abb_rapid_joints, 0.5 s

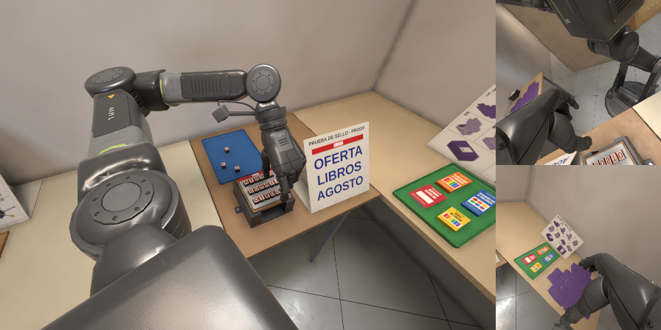R joints 133 21 -83 42 -93 100 -159, 539 -216 647, 0 0 -100, 100 0 0, 96, tips 15 -12 123, 21 106 124, 4 106 125, -13 107 122, -28 104 102. L joints 88 83 -82 126 125 -76 -61, 269 257 246, 0 1 -100, 21 98 0, 40, tips 15 -9 124, 15 -85 125, 6 -44 74, -10 -41 66, -21 -39 59. Torso joints 382. Base. Head 52 47. Camera 41 65 624, 42 54 -73, 79 -61 0
T_ROB_R: MoveAbsJ [133.0,21.1,-82.8,42.5,-93.2,100.3,-158.6], vmax, fine, tool0;
T_ROB_R: g_MoveTo 96.0;
T_ROB_R: Set_thumb [14.9,-12.0,123.1];
T_ROB_R: Set_index [21.1,105.6,124.2];
T_ROB_R: Set_middle [3.9,106.3,125.3];
T_ROB_R: Set_ring [-12.6,106.7,121.6];
T_ROB_R: Set_little [-28.2,104.4,102.2];
T_ROB_L: MoveAbsJ [88.1,82.7,-81.9,125.9,125.1,-76.3,-61.0], vmax, fine, tool0;
T_ROB_L: g_MoveTo 40.2;
T_ROB_L: Set_thumb [14.9,-8.9,124.5];
T_ROB_L: Set_index [15.1,-84.7,125.4];
T_ROB_L: Set_middle [6.4,-43.6,74.2];
T_ROB_L: Set_ring [-10.2,-40.6,66.0];
T_ROB_L: Set_little [-21.1,-39.0,59.4];
Set_torso [382.0];
Set_base [0.0,0.0,0.0];
Set_head [52.3,46.6];

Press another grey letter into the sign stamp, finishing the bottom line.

Stop;
